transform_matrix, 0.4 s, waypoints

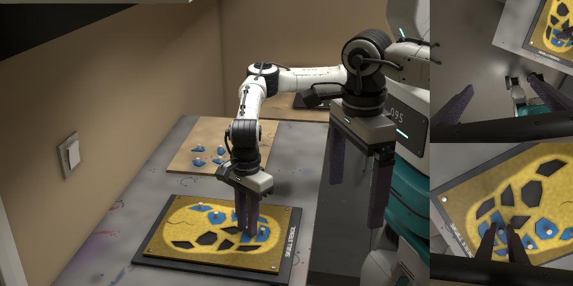R 482 -59 37, 1 1 -100, 46 -89 0, 23. L 374 234 289, 0 0 -100, 0 -100 0, 128. Base. Camera 754 873 779, -19 -87 -46, -97 24 -6
right matrix: 0.887 0.461 0.009 0.482 0.461 -0.887 0.007 -0.059 0.011 -0.002 -1.000 0.037; gripper: 0.023
left matrix: 1.000 0.002 0.000 0.374 0.002 -1.000 -0.001 0.234 0.000 0.001 -1.000 0.289; gripper: 0.128
base: 0.000 0.000 0.000

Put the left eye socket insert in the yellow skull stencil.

right matrix: 0.888 0.460 0.002 0.479 0.460 -0.888 0.001 -0.071 0.002 0.000 -1.000 0.068; gripper: 0.034
